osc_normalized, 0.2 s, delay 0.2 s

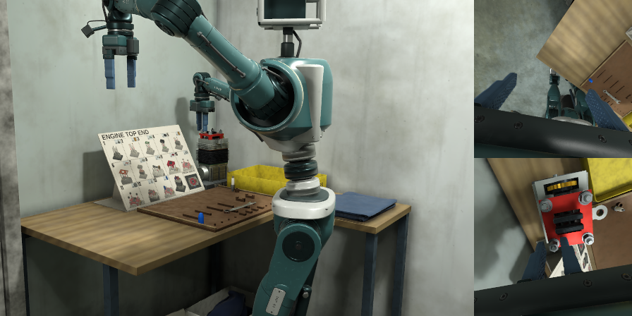R 470 -620 1068, 0 -2 -100, -86 51 0, 24. L 429 231 1283, 0 0 -100, 0 -100 0, 110. Base. Camera -165 1453 1330, 22 -96 -18, -97 -23 2

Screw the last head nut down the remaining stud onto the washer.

[-0.002, 0.001, -0.001, 0.008, 0.013, 0.649, 0.57, 0.000, 0.000, 0.000, 0.000, 0.000, 0.000, -1.00, 0.000, 0.000, 0.000]
